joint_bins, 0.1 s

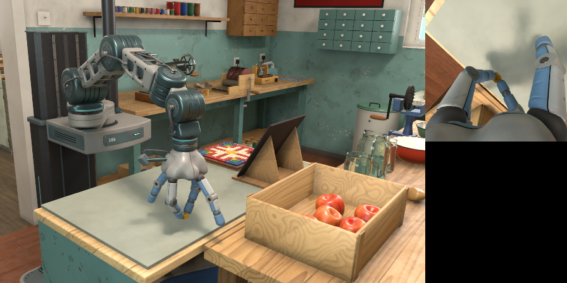R joints 45 -37 56 61 0 63 -105, 683 -184 62, 0 0 -100, -12 99 0, 12, tips 0 -16 157, 105 0 152, 0 16 158, -105 0 152. Torso joints 590. Base. Camera 1312 -853 507, -61 74 -28, 77 64 3

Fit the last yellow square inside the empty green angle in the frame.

131 122 124 135 128 125 127 1 128 128 128 125 128 128 128 128 128 128 128 128 128 128 128 128
